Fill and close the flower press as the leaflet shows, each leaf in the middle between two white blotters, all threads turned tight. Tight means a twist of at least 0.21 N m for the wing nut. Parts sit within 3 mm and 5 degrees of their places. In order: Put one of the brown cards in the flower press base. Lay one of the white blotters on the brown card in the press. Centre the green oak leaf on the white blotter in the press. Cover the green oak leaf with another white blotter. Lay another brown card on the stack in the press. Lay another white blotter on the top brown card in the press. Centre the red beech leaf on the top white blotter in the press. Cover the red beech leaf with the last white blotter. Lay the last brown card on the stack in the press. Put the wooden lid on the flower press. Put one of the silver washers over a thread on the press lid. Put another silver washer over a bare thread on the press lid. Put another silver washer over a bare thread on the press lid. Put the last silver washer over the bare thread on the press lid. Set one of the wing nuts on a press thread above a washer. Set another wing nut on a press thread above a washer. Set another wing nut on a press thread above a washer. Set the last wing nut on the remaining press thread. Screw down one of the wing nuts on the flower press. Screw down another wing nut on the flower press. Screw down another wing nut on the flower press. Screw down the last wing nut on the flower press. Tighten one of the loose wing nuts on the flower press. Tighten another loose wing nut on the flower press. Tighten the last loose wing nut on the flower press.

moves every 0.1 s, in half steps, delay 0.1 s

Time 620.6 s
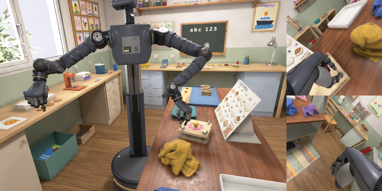C521 R374587450500600500506500400000t521544580i517548625m506543574r490540566l478539560e356554551 L554635489492599490421500562007t514469624i515438626m506456574r490460566l479461559e598545544

L498508504490392503500
L496526500494432499500
L498542498500482500500
L502534496504544500500e512488505
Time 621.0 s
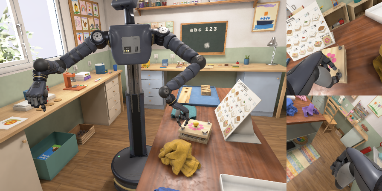C521 R374587450500600500506500400000t521544580i517548625m506543574r490540566l478539560e356554551 L553639489499598481400500505007t514469624i515438626m506456574r490460566l479461559e588556539

L504514496506590499500e543458516
L504502496511612495500e554444521
L500502496513616491500
L496502496511614487500e542446518
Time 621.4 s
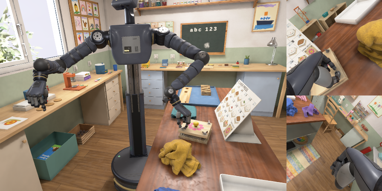C521 R375586451499600500506500400000t521544580i517548625m506543574r490540566l478539560e356554551 L554641489493599491423500564008t516469624i515437626m506456574r490460566l479461559e594550542

L496502496510614483500i500501499
L496502498506614480500t499499500e525450507
L496502500502614480500
L496502502498614482500
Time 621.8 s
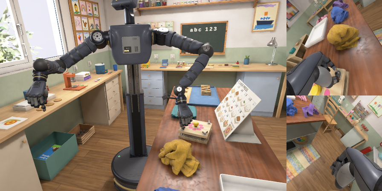C521 R375587451500600500506500400000t521544580i517548625m506543574r490540566l478539560e356554551 L553641488503600500497500600008t515470624i515438625m506456574r490460566l479461559e600540544

L498502502496614483500t499498500e509456493
L500502502493614487500
L500502502491614491500
L502502502492616495500
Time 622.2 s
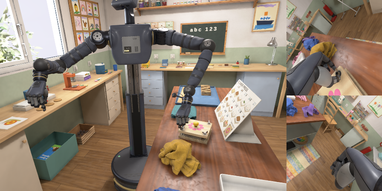C521 R375587451499600500506500400000t521544580i517548625m506543574r490540566l478539560e356554551 L553641489511599489573500568008t516470625i515438625m506456574r490460566l479461559e602532543

L504502500496616498500
L506504499502616500500t498497499e473518469
L504504496506608501500
L502502496506568501500i500501501
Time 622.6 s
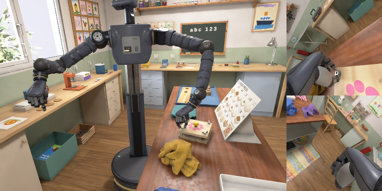C521 R375586451499600500506500400000t521544580i517548625m506543574r490540566l478539560e356554551 L553641489499598482599499490007t516468625i515437625m506456574r490460566l479461559e599534540

Lt498499499
Li500501500
hold
L498502498498492500500t498501499i500499499
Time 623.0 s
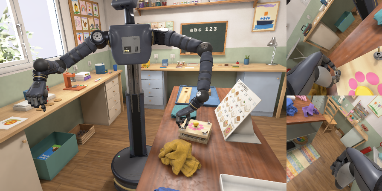C521 R375587451499600500506500400000t521544580i517548625m506543574r490540566l478539560e356554551 L553641489495599484596500470006t515468624i515438626m506456574r490460566l479461559e595536535

L496500498498452500500t498501500i500498500
L496494498496410502500t498501500
L498486498498388502500t498501500
L498480500500384502500
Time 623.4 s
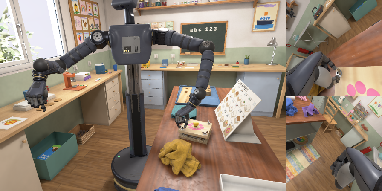C521 R375587450499600500506500400000t521544580i517548625m506543574r490540566l478539560e356554551 L553640489505598483597500525009t514470624i515436626m506456574r490460566l479461559e602532543

L498480498504384504500t501501501
L501482494507384507500i500501500e506486505
L503492494509384511500t502496499i501506498r500499499e513530531
L508502503511386515500t501498500i500501500r500499500e509552535
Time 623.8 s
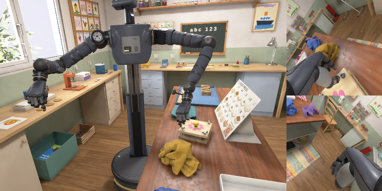C521 R374587450500600500506500400000t521544580i517548625m506543574r490540566l478539560e356554551 L552635488510599493554501584009t514471625i515437626m506456574r490460566l479461559e603527543

L510504503504388518500e498550520
L508504501500386520500e488544503
L504504500496386520500e479546492
L502504500492386517500
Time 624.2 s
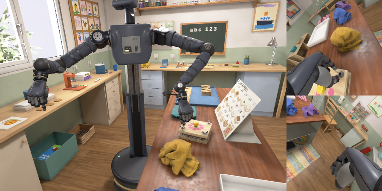C521 R375586451499600500506500400000t521544580i517548625m506543574r490540566l478539560e356554551 L554635489498600500473500596007t515469625i516438626m506456574r491459566l479461559e603538547

L500504502488386515500e464552480
L500506504487386511500
L500506502487384505500e445554468
L498508502490392503500
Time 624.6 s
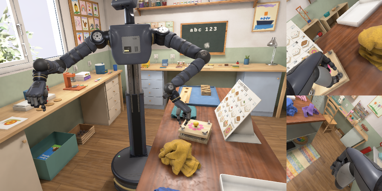C521 R375586451499600500506500400000t521544580i517548625m506543574r490540566l478539560e356554551 L554636489493599487410500544007t515469625i516438626m506456574r491459566l479461559e596549544

L496526500494432501500
L498544500500482500500
L502534498504544498500e512490503
L506514497508590497500e545458514
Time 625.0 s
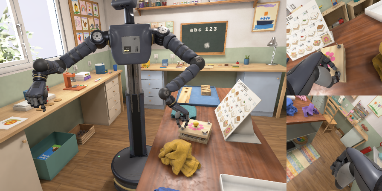C521 R374587450500600500506500400000t521544580i517548625m506543574r490540566l478539560e356553551 L553641489498598482401500510007t515469625i515438626m506456574r491459566l479461559e587558540

L505502494511612495500e556444522
L501502494513616493500
L496502496511614487500e542446518
L496502496510614483500
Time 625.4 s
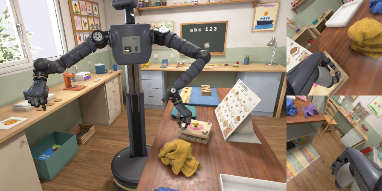C521 R375586451499600500506500400000t521544580i517548625m506543574r490540566l478539560e356554551 L554642489493600495438500579008t516470625i515437626m506456574r491459566l479461559e596548544

L494502497506614480500t499499499i500501499e525450507
L496502500502614480500
L496502502498614482500
L498502502496614483500e509456491
